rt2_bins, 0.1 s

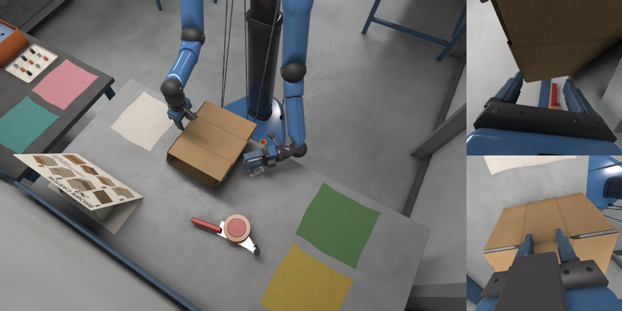R 526 -22 186, 0 0 -100, -100 -2 0, 47. L 521 283 119, 72 -69 0, 0 0 -100, 80. Base. Camera 950 548 1239, -34 -27 -90, -53 85 -5

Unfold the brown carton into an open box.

0 128 121 129 128 128 128 128 128 128 128 128 128 128 37 128 128 128
